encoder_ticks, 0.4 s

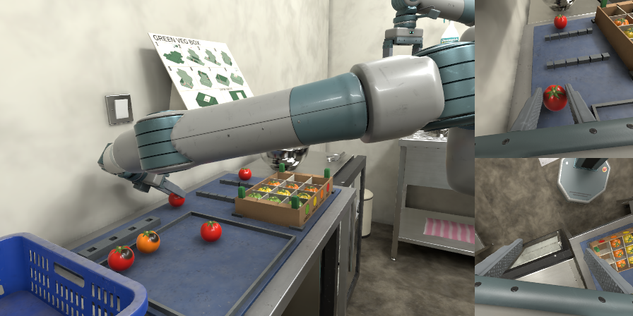R joints 124 49 -93 112 -60 102 -114, 491 -254 380, 0 0 -100, 0 100 0, 128. L joints 74 58 -87 52 -37 62 -86, 742 479 63, 39 -67 -63, -86 -50 0, 47. Torso joints 768. Base. Camera -190 709 405, 87 -43 -24, -45 -89 -5
3460,2603,990,3320,1360,3212,748,128,2885,2708,1055,2644,1628,2753,1068,47,768,0,0,2048

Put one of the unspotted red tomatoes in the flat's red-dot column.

3460,2603,990,3321,1361,3212,748,128,2926,2766,1045,2845,1581,2693,1169,46,768,0,0,2048
